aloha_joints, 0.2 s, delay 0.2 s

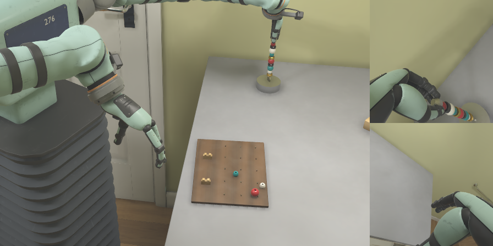R joints 100 66 -79 118 -135 90 -129, 483 -144 308, 0 0 -100, 100 0 0, 81, tips 13 -10 103, 18 89 104, 3 90 105. L joints 30 76 -16 77 93 -138 155, 404 643 184, 0 0 -100, 34 -94 0, 12, tips 13 -27 105, 20 -51 105, 5 -51 105. Torso joints 317. Base. Camera 923 -671 875, -44 67 -60, 84 55 0
[0.519, 1.327, -0.281, 1.352, 1.622, -2.403, 2.701, 0.14, 0.013, -0.027, 0.105, 0.020, -0.051, 0.105, 0.005, -0.051, 0.105, 1.750, 1.160, -1.386, 2.056, -2.360, 1.568, -2.249, 1.00, 0.013, -0.010, 0.103, 0.018, 0.089, 0.104, 0.003, 0.090, 0.105, 0.317, 0.000, 0.000, 0.000]

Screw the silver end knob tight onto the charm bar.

[0.277, 1.374, -0.089, 1.516, 1.402, -2.027, 2.164, 0.00, 0.013, -0.037, 0.102, 0.019, -0.047, 0.104, 0.005, -0.047, 0.103, 1.753, 1.160, -1.385, 2.057, -2.360, 1.571, -2.249, 1.00, 0.013, -0.010, 0.103, 0.018, 0.089, 0.104, 0.003, 0.090, 0.105, 0.317, 0.000, 0.000, 0.000]
